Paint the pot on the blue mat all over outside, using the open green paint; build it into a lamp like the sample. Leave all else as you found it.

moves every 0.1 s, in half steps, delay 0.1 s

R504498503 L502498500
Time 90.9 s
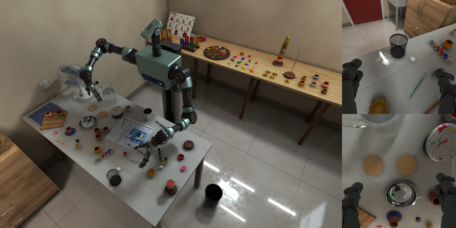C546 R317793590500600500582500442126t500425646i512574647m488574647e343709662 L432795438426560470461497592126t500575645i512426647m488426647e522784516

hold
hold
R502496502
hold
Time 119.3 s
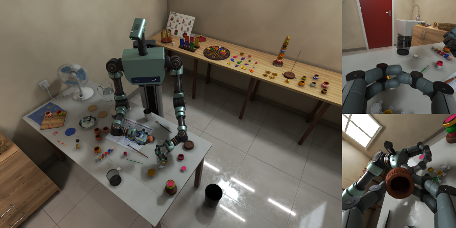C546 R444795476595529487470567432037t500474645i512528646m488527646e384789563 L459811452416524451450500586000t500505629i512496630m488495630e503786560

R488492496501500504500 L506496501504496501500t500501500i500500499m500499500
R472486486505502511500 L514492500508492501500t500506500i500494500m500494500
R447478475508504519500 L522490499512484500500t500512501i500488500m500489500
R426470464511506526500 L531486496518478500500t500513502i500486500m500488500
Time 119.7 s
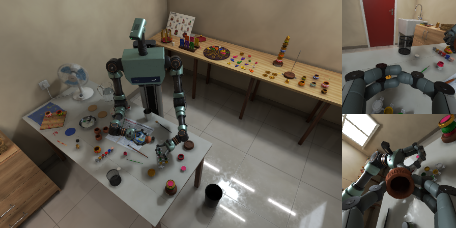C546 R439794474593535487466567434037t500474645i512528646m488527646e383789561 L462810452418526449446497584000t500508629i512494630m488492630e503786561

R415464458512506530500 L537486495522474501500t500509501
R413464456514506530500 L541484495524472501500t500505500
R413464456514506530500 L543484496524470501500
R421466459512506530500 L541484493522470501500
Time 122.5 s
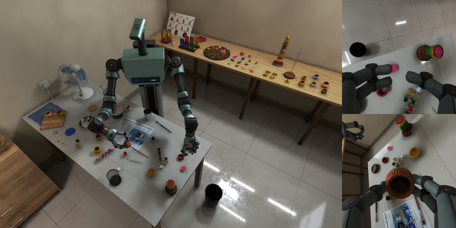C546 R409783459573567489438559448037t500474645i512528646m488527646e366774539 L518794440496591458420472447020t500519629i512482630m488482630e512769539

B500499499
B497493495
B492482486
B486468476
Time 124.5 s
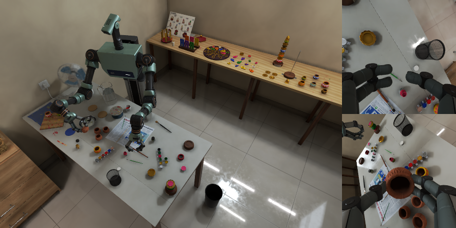C546 R325783494568567470427558465037t500473645i512528646m488527646e304774583 L425794449485591461409472470020t500519629i512482630m488482630e445769545

hold
hold
L497506510502496500500
L493516521506492499500
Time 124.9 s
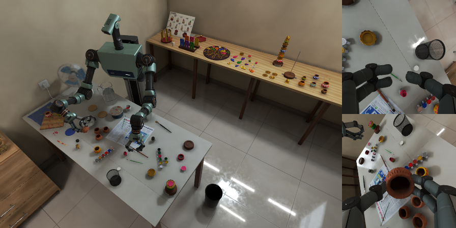C546 R325783494568567470427558465037t500473645i512528646m488527646e304774583 L425794449485591461409472469020t500519629i512482630m488482630e445769546

L487534537512484500500
L483548548516478498500
L480560556520474499500
L478564562522472499500
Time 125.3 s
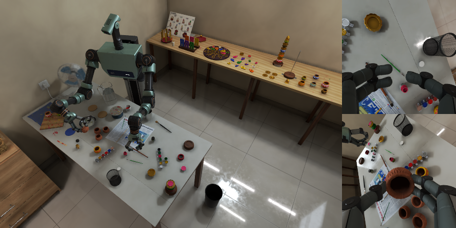C546 R325783494568567470427558465037t500473645i512528646m488527646e304774583 L422803457491594468414476455020t500519629i512482630m488482630e442772549

L478562560520472499500
L480564562522472499500
L480564560522472499500
L478564560522472499500
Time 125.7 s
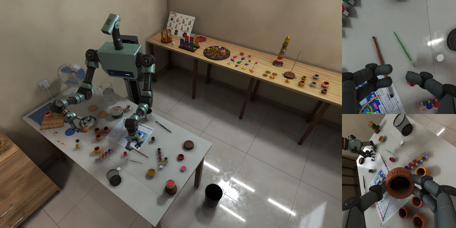C546 R325783494568567470427558465037t500473645i512528646m488527646e304774583 L418817470496598483425486435020t500519629i512482630m488482630e437777555

L480560558520474499500
L483554552518476498500
L487540539514482498500
L491526525510488499500
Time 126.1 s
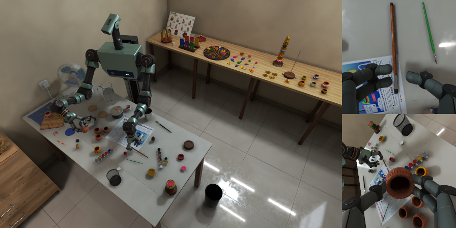C546 R325783494568567470427558465037t500473645i512528646m488527646e304774583 L413830482500600497439497421020t500519629i512482630m488482630e432780560

L498512514
L501502506
hold
hold
L500514502500496500500
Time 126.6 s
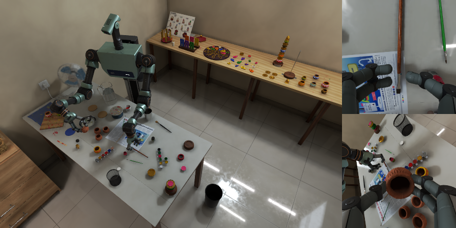C546 R325783494568567470427558465037t500473645i512528646m488527646e304774583 L413833484500600500442500419020t500519629i512482630m488482630e431781561

L499532504500494500500
L499542504
L499540504
L502530502
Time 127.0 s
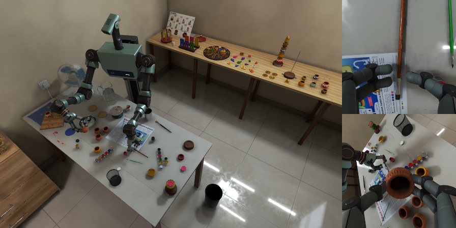C546 R325783494568567470427558465037t500473645i512528646m488527646e304774583 L412839484500600500444500417020t500519629i512482630m488482630e431781562

L502516502
L502506500
L500506502
Li500500501m500500501
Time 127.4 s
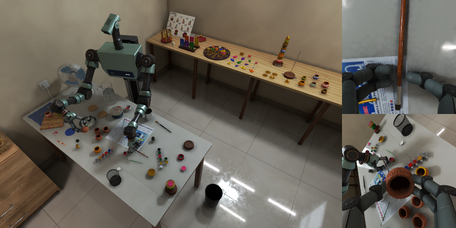C546 R325783494568567470427558465037t500473645i512528646m488527646e304774583 L412843484500600500444500417020t500519629i512482630m488482630e432781562

hold
Lt500500501i500501501
hold
Lt500496501i500504501m500504501
hold
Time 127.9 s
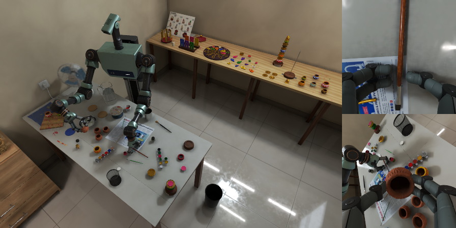C546 R325783495568567470427558465037t500473645i512528646m488527646e304774583 L412843484500600500444500417020t500519629i512482630m488482630e431781562

Lt500498500i500505500m500505500
Lt500501500i500505500m500499500
Li500505500
Lt500501500i500505500m500499500
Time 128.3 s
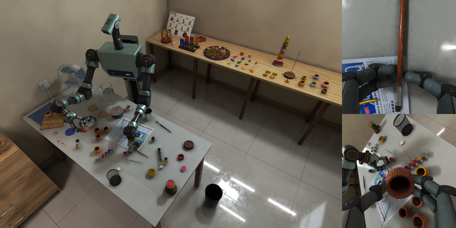C546 R325783494568567470427558465037t500473645i512528646m488527646e304774583 L412843484500600500444500417017t500518629i512486630m488483630e431781562

Li500500501
Lt500493497i500505498m500505498
Lt500486493i500509495m500511496
Rt500513497i500485495 Lt500482489i500514492m500515493
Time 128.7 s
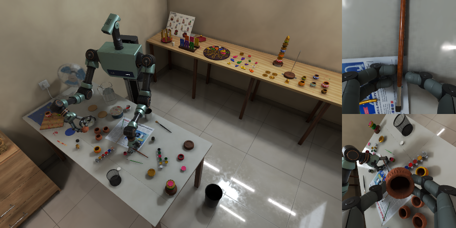C546 R325783495568567470427558465037t500473645i512528646m488527646e304774583 L412843484500600500444500417016t500518629i512488630m488483630e431781562

Lt500486492
Lt500488494i500511495m500511496
hold
Lt500488493
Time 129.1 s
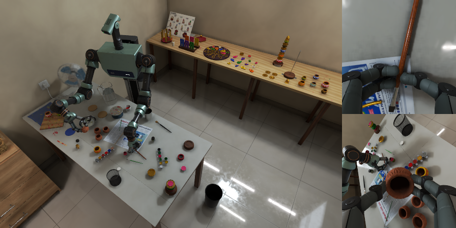C546 R325783494568567470427558465037t500473646i512528646m488527646e304774583 L412844484500600500444500417002t500510626i512493628m488489628e431781562

L502500502t500487492i500513494m500511495
L502498502t500486492m500511495
hold
Lt500485491i500514493m500512494
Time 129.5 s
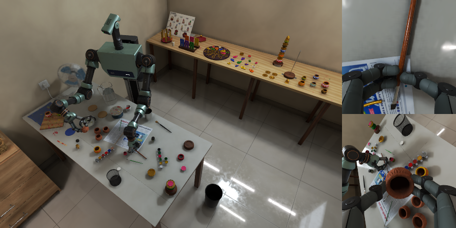C546 R325783494568567470427558465037t500473646i512528646m488527646e304774583 L412843484500600500444500417001t500510627i512493629m488491629e432781562

L502498502
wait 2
L502498502
L502494502
L502490502
L500486502t500484489i500515491m500513492
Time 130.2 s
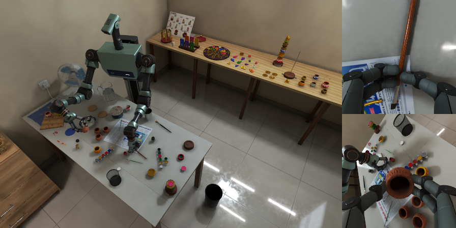C546 R325783494568567470427558465037t500473646i512528646m488527646e304774583 L413843484500600500444500417001t500510628i512493630m488491629e432781562

L500484502
L500484502
L502488502
L500492502
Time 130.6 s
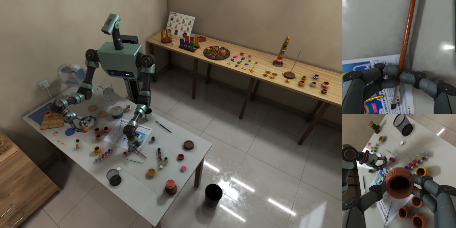C546 R325783494568567470427558465037t500473646i512528646m488527646e304774583 L412841484500600500444500417001t500510628i512493630m488491629e432781562

hold
L500496502
hold
hold
L502482500
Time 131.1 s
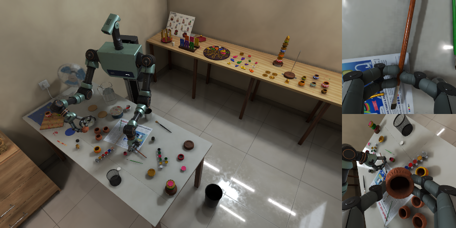C546 R325783494568567470427558465037t500473646i512528646m488527646e304774583 L412839485500600500444500417001t500510628i512493630m488491629e431781562

L502464500498500500500
L497452494492508501500
L492450487488518502500
L487450478481524504500
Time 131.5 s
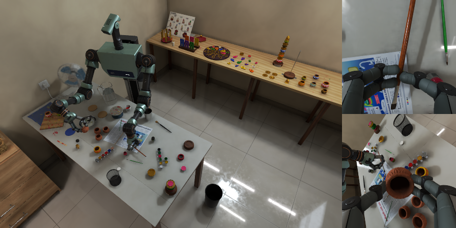C546 R325783494568567470427558465037t500473646i512528646m488527646e304774583 L412833484500600498442498418001t500510628i512493630m488491629e431781562

L483452474477528503500
L483456474475530503500
L483456474477528503500
L481456475477528505500
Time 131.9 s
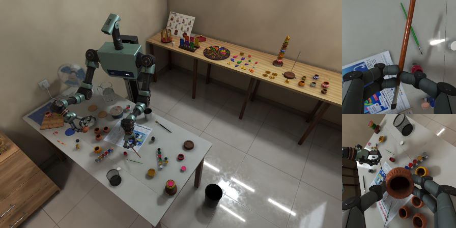C546 R325783494568567470427558465037t500473646i512528646m488527646e304774583 L409823478496598483427485433001t500510628i512493630m488491629e430782564

L481454475475528505500
L481456477475528505500
L477454477475528505500
L475456478475528505500
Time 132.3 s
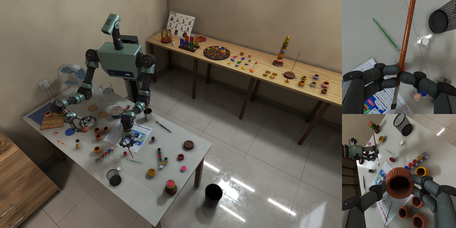C546 R325783494568567470427558465037t500473646i512528646m488527646e304774583 L404814472487594467416472453001t500510628i512493630m488491629e429782565

L475454478475530505500
L475454478475530505500
L475456478475528505500
L475456478475526505500
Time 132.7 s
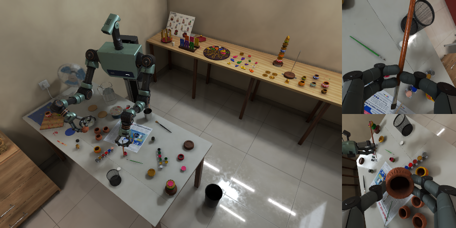C546 R325783494568567470427558465037t500473646i512528646m488527646e304774583 L398804466475586455410463478001t500510628i512493630m488491629e429782565

L473454478473528504500
L472454480473528504500
L474456482475528505500
L472456480475528505500
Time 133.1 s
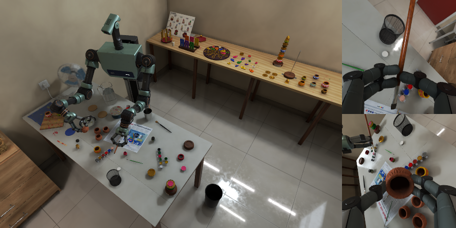C546 R325783494568567470427558465037t500473646i512528646m488527646e304774583 L392795461463576446409458505001t500510628i512493630m488491629e430782564

L470456480475528505500
L470456482473528504500
L470456482473528504500
L470456480475528505500
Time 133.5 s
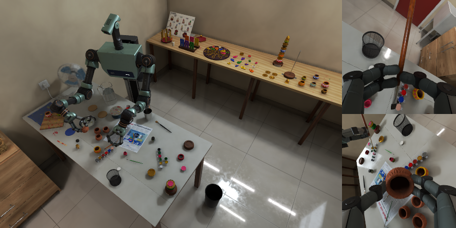C546 R325783494568567470427558465037t500473646i512528646m488527646e304774583 L386787457451566443413459528001t500510628i512493630m488491629e431780561

L472456480475526505500
L478464485479522503500
L485474492485516504500
L492484497492508503500
